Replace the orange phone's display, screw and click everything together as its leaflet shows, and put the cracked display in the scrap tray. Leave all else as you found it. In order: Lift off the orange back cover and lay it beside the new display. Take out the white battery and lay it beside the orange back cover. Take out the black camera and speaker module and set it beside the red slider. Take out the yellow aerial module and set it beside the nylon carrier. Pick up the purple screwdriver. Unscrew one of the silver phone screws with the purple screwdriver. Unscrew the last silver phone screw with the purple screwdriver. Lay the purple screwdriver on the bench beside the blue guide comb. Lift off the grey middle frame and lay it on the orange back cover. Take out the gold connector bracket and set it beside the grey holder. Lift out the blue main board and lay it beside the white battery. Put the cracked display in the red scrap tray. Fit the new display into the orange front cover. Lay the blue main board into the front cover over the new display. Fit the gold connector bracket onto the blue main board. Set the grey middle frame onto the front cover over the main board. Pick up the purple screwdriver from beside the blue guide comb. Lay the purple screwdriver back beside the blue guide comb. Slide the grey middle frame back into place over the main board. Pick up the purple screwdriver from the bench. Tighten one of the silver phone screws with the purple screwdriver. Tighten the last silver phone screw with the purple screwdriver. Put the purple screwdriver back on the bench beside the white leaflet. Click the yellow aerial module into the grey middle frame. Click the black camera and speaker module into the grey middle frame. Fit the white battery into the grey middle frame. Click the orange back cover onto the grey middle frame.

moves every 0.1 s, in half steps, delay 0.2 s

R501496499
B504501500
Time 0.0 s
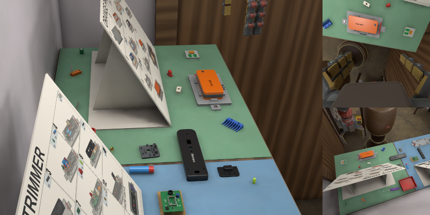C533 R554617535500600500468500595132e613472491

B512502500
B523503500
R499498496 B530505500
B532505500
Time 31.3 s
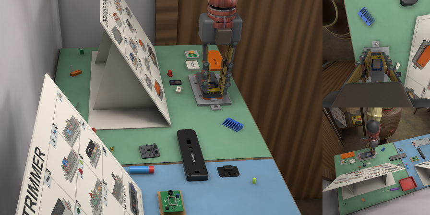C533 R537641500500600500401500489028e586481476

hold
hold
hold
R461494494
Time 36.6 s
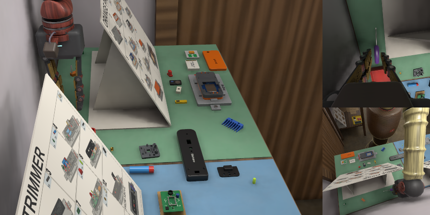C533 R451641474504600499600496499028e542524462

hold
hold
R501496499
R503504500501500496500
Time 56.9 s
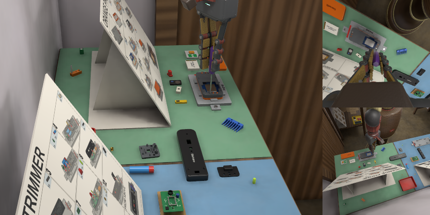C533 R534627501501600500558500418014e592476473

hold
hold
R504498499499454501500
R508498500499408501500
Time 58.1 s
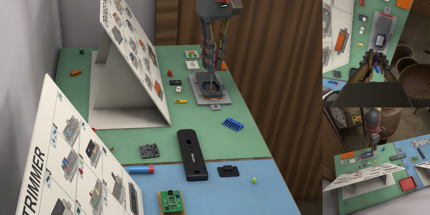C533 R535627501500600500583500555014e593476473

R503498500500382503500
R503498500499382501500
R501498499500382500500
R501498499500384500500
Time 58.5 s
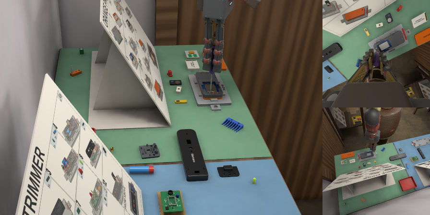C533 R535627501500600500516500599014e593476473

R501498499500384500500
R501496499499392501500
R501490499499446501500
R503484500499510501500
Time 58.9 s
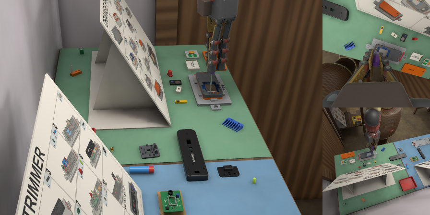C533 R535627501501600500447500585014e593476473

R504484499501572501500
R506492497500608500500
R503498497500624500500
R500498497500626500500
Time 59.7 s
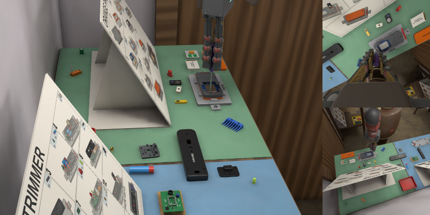C533 R535626501500600500557500582014e594475473

R500498497500628500500
R499498499500628500500
R500498500501626499500
R500498500501626499500
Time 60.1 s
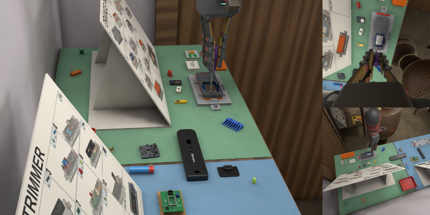C533 R535626501500600500600500506014e594475473

R500498500500628500500
R500498500501620501500
R503500500501578501500
R504502499501532501500
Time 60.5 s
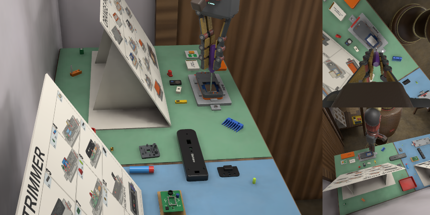C533 R534626501500600500569500427014e593475473

R504500499500506500500
R506498500
R506496500
R507496499
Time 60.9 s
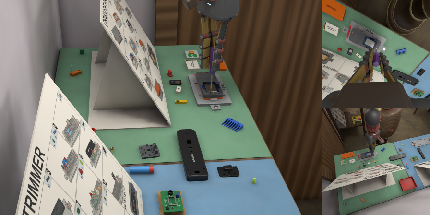C533 R534627501500600500558500418014e593476473

R507496499
R507498499
hold
R504502499
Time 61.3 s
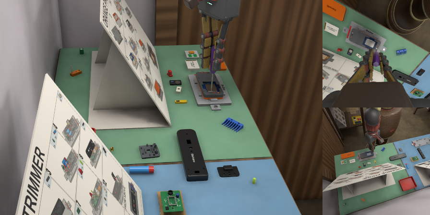C533 R535627501499600500558501418014e594475473

hold
hold
hold
R504498499500454497500
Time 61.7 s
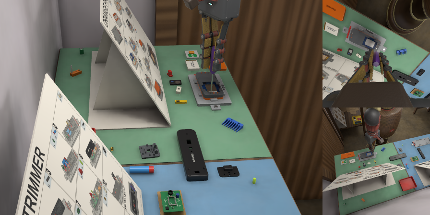C533 R535627501499600500558500418014e594476473

R501498499500408497500
R501498499501384499500
R503498497500382500500
R504498499500382500500
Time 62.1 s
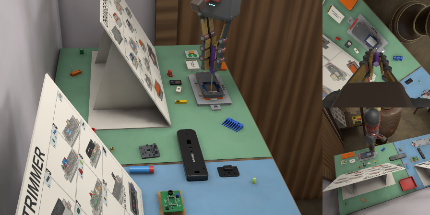C533 R535627501500600500590500456014e593476473

R504498499500382500500
R503498500500382500500
R503498500500382500500
R503498500500382500500
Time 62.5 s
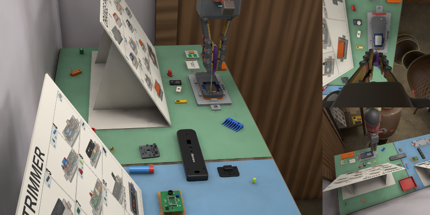C533 R535627501500600500593500537014e594476473

R503498500500382500500
R503498500500382500500
R503498500500382500500
R503498500500382500500
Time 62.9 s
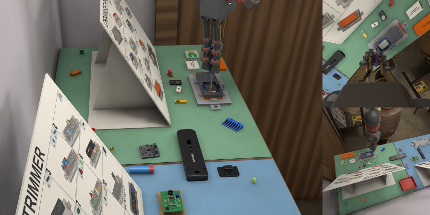C533 R535627501500600500545500589014e593476473

R501498501500382500500
R500498500500384500500
R500496500500394500500
R501490499501446501500
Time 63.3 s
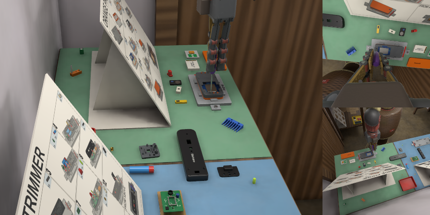C533 R535627501500600500465501594014e593476473

R501484499501510501500
R501484499501572501500
R503492497500608500500
R501498499500624500500
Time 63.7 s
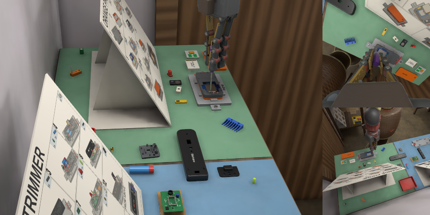C533 R535625501500600500453500588014e594475472

R503498500500626500500
R503498500500626500500
R503498500500628500500
R501498499500628500500
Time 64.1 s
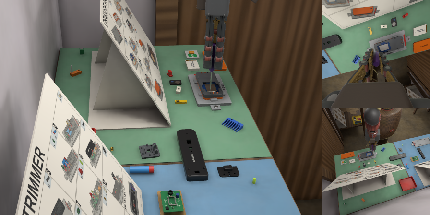C533 R535626501500600500537500593014e594475473

R501498499501628501500
R503498497501626501500
R504498499500626500500
R504498499500628500500
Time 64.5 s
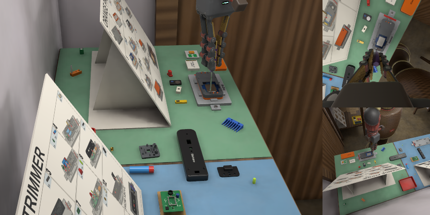C533 R535626501500600500596500529014e594475473

R501498499500628500500
R501498499501628499500
R501498499501620499500
R503500497500578500500
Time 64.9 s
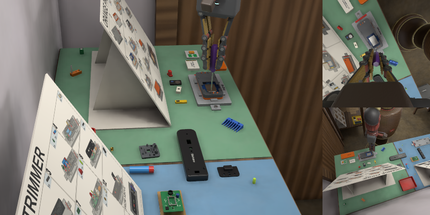C533 R535626501500600500582500443014e594475473

R503502497
R501500499501506501500
R499498499
hold
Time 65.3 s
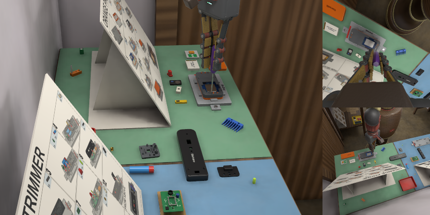C533 R535627501500600500558500419014e594476473

R499498499
hold
R499500499
R500500500
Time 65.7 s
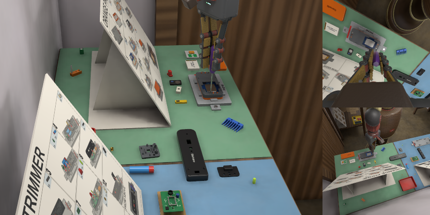C533 R534627501500600500558500418014e593476473

R500500500
hold
hold
R503498500499454501500
R506498500499408501500
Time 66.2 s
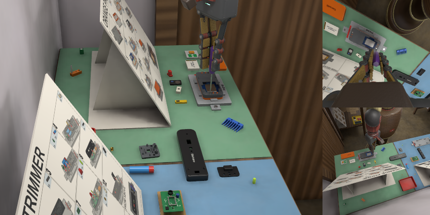C533 R534627501500600500558500418014e593476473

R507498499500382503500
R506498500501380501500
R504498499500380500500
R503498500500382500500
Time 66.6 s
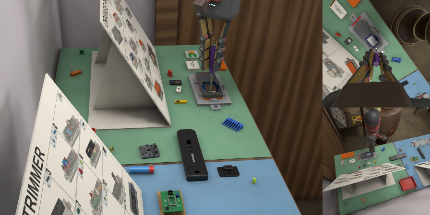C533 R535627501499600500594500466014e594476473

R503498500500382500500
R503498500500382500500
R503498500500382500500
R503498500500382500500
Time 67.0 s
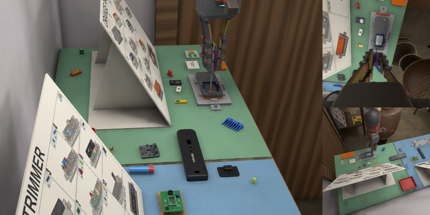C533 R535627501500600500589500546014e593476473

R503498500499382501500
R503498500499382501500
R501498499499382501500
R501498499501382501500
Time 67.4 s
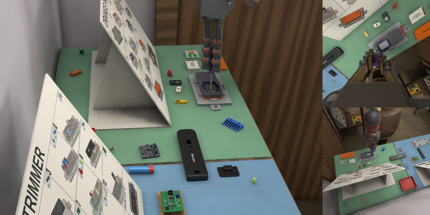C533 R535627501500600500526500597014e594476473

R501498499501382501500
R501496499499392501500
R501490499499446501500
R501484499500512500500
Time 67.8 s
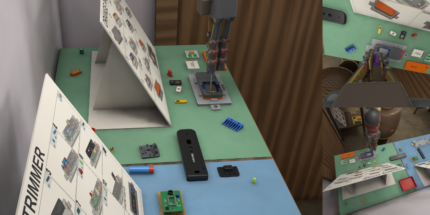C533 R535627501500600500447500585014e594476473

R503484497500572500500
R503490497500608500500
R504496499500624500500
R503498500501626499500
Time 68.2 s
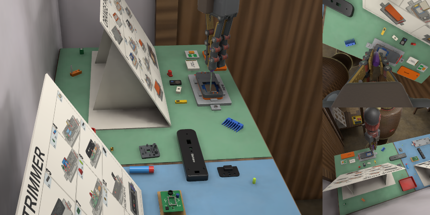C533 R535625501500600500452500588014e595475472

R503500497501628499500
R501498496500628500500
R501498496501628501500
R501498499500628500500
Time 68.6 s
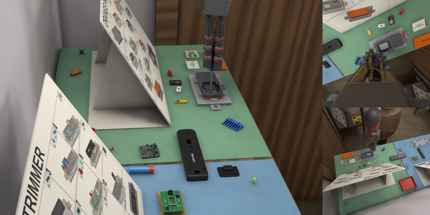C533 R535626501500600500548500588014e594475472

R501498499500628500500
R500498500500626500500
R500498500501626501500
R500498500500628500500
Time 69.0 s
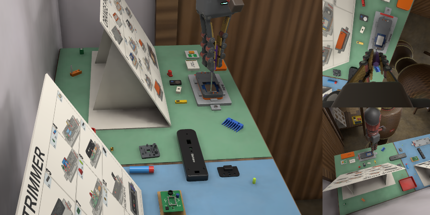C533 R535626501500600500596500528014e594475473

R500498500500628500500
R501498501501620499500
R503500500501578499500
R503500497501532501500
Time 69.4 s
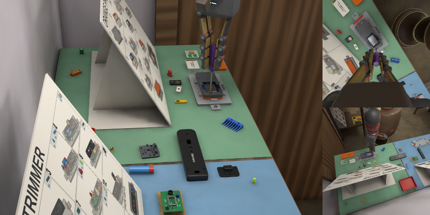C533 R534626501500600499575500434014e594476473

R504500499
R506498500
R506496500
R506496497
